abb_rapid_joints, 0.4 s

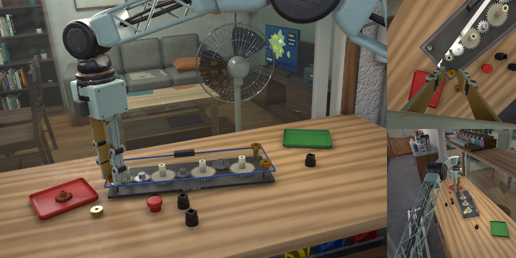R joints -54 56 49 0 75 114, 635 832 70, 0 0 -100, -87 -49 0, 42. Torso joints 13. Base. Camera -226 816 495, 91 -22 -36, -26 -96 -7
MoveAbsJ [-54.0,56.0,49.0,0.0,75.2,114.4], vmax, fine, tool0;
g_MoveTo 42.4;
Set_torso [13.2];
Set_base [0.0,0.0,0.0];

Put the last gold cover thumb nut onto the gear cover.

MoveAbsJ [-54.0,55.8,48.2,0.0,76.2,113.6], vmax, fine, tool0;
g_MoveTo 44.4;
Set_base [0.1,-0.2,0.0];
